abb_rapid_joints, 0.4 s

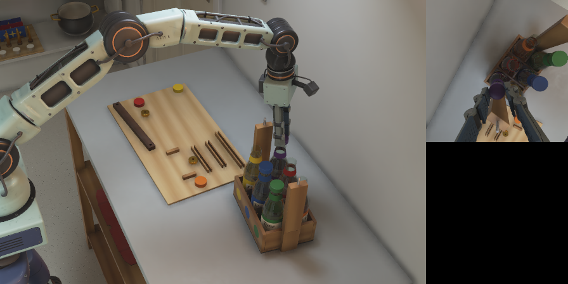R joints -7 56 -21 51 14 70 36, 712 -46 232, 8 -8 -99, -70 -71 0, 32. Torso joints 435. Base. Camera 35 -1055 1309, 32 66 -68, 91 -41 3
MoveAbsJ [-7.1,55.7,-21.1,51.4,13.7,69.9,35.9], vmax, fine, tool0;
g_MoveTo 32.0;
Set_torso [435.5];
Set_base [0.0,0.0,0.0];

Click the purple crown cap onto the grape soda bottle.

MoveAbsJ [-7.2,56.5,-20.8,53.4,13.8,67.2,35.7], vmax, fine, tool0;
g_MoveTo 0.0;
Set_base [-0.1,0.0,0.0];
